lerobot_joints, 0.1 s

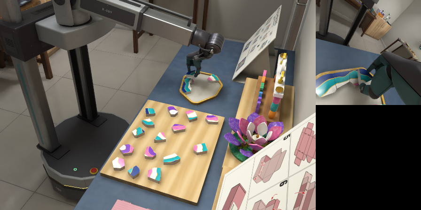R joints -16 77 203 24 -107 -139, 578 218 862, -2 0 -100, -92 40 2, 16, tips 15 20 122, 15 71 123, 7 32 71, -8 28 65, -17 31 57. Torso joints 709. Base. Camera 1160 -957 1682, -44 65 -62, 83 56 0
{"j1.pos": -16.1, "j2.pos": 77.4, "j3.pos": 202.6, "j4.pos": 24.2, "j5.pos": -107.1, "j6.pos": -139.4, "grip.pos": 17, "thumb_x.pos": 15.1, "thumb_y.pos": 20.5, "thumb_z.pos": 121.5, "index_x.pos": 15.3, "index_y.pos": 70.8, "index_z.pos": 123.0, "middle_x.pos": 7.0, "middle_y.pos": 32.0, "middle_z.pos": 70.6, "ring_x.pos": -7.8, "ring_y.pos": 27.8, "ring_z.pos": 65.0, "little_x.pos": -16.8, "little_y.pos": 31.1, "little_z.pos": 56.6, "t1.pos": 709.5, "forward.pos": 0.0, "left.pos": 0.0, "turn_left.pos": 0.0}

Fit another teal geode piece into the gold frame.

{"j1.pos": -19.5, "j2.pos": 76.5, "j3.pos": 208.7, "j4.pos": 21.3, "j5.pos": -109.2, "j6.pos": -145.4, "grip.pos": 1, "thumb_x.pos": 16.2, "thumb_y.pos": 34.0, "thumb_z.pos": 118.6, "index_x.pos": 16.9, "index_y.pos": 57.4, "index_z.pos": 120.8, "middle_x.pos": 6.9, "middle_y.pos": 32.0, "middle_z.pos": 70.5, "ring_x.pos": -7.9, "ring_y.pos": 27.8, "ring_z.pos": 63.9, "little_x.pos": -16.3, "little_y.pos": 30.8, "little_z.pos": 57.7, "t1.pos": 709.5, "forward.pos": 0.0, "left.pos": 0.0, "turn_left.pos": 0.0}
